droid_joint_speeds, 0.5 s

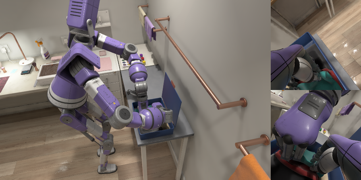R joints 61 48 -63 71 126 -65 -97, 428 -176 784, -9 34 -94, 0 94 34, 1, tips 16 37 125, 22 52 126, 4 54 125, -12 47 122. L joints 89 -7 -106 78 67 -56 1, 347 -178 785, 3 34 -94, 0 94 34, 0, tips 15 -38 126, 21 -52 126, 3 -51 126, -13 -47 122. Torso joints 459. Base. Camera 217 -1031 1757, 9 75 -65, 98 -17 -6

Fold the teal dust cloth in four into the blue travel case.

[-0.01, 0.00, 0.00, -0.03, 0.01, -0.01, -0.02, 1.00, 0.000, 0.000, 0.000, 0.000, 0.000, 0.000, 0.000, 0.000, 0.000, 0.000, 0.000, 0.000, -0.06, 0.00, 0.06, -0.03, -0.05, -0.04, -0.04, 1.00, 0.000, 0.000, 0.000, 0.000, 0.000, 0.000, 0.000, 0.000, 0.000, 0.000, 0.000, 0.000, 0.001, 0.000, 0.000, 0.000]
